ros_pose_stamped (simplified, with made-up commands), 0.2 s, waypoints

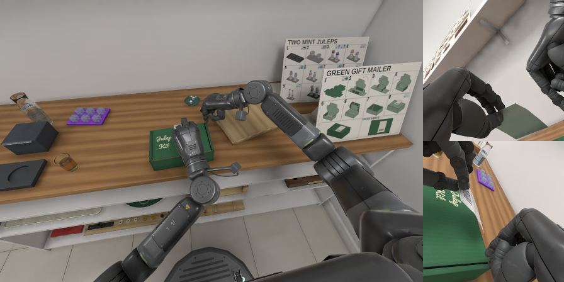R 566 -106 925, 16 26 -95, 50 81 30, 0, tips 21 44 80, 17 48 124, 6 43 74, -10 40 66, -22 39 60. L 494 -24 973, 90 15 -41, -40 -6 -91, 0, tips 15 -40 124, 24 -51 125, 6 -54 125, -10 -41 59, -21 -41 53. Base. Head -12 48. Camera 86 -18 1385, 63 -14 -77, -21 -98 1
right_pose: {position: {x: 0.5660, y: -0.1064, z: 0.9251}, orientation: {x: 0.268, y: 0.951, z: 0.148, w: 0.041}}
right_gripper: {position: 0.0000}
right_thumb: {thumb_x: 0.0210, thumb_y: 0.0442, thumb_z: 0.0801}
right_index: {index_x: 0.0173, index_y: 0.0482, index_z: 0.1243}
right_middle: {middle_x: 0.0061, middle_y: 0.0432, middle_z: 0.0745}
right_ring: {ring_x: -0.0099, ring_y: 0.0400, ring_z: 0.0664}
right_little: {little_x: -0.0224, little_y: 0.0391, little_z: 0.0597}
left_pose: {position: {x: 0.4945, y: -0.0241, z: 0.9727}, orientation: {x: -0.639, y: 0.543, z: -0.351, w: 0.417}}
left_gripper: {position: 0.0000}
left_thumb: {thumb_x: 0.0152, thumb_y: -0.0402, thumb_z: 0.1237}
left_index: {index_x: 0.0240, index_y: -0.0513, index_z: 0.1249}
left_middle: {middle_x: 0.0064, middle_y: -0.0539, middle_z: 0.1246}
left_ring: {ring_x: -0.0098, ring_y: -0.0409, ring_z: 0.0594}
left_little: {little_x: -0.0214, little_y: -0.0409, little_z: 0.0535}
base: {forward: 0.0000, left: 0.0000, turn_left: 0.000}
head: {pan: -0.207, tilt: 0.839}

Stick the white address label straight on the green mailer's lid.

right_pose: {position: {x: 0.5662, y: -0.1065, z: 0.9249}, orientation: {x: 0.269, y: 0.951, z: 0.148, w: 0.041}}
right_thumb: {thumb_x: 0.0211, thumb_y: 0.0443, thumb_z: 0.0807}
right_index: {index_x: 0.0173, index_y: 0.0483, index_z: 0.1243}
right_middle: {middle_x: 0.0060, middle_y: 0.0430, middle_z: 0.0751}
right_ring: {ring_x: -0.0098, ring_y: 0.0402, ring_z: 0.0664}
left_pose: {position: {x: 0.4936, y: -0.0237, z: 0.9496}, orientation: {x: -0.639, y: 0.543, z: -0.351, w: 0.416}}
left_thumb: {thumb_x: 0.0160, thumb_y: -0.0445, thumb_z: 0.1224}
left_index: {index_x: 0.0233, index_y: -0.0487, index_z: 0.1239}
left_middle: {middle_x: 0.0063, middle_y: -0.0525, middle_z: 0.1240}
left_ring: {ring_x: -0.0099, ring_y: -0.0405, ring_z: 0.0598}
left_little: {little_x: -0.0209, little_y: -0.0406, little_z: 0.0538}
base: {forward: 0.0002, left: 0.0000, turn_left: 0.000}
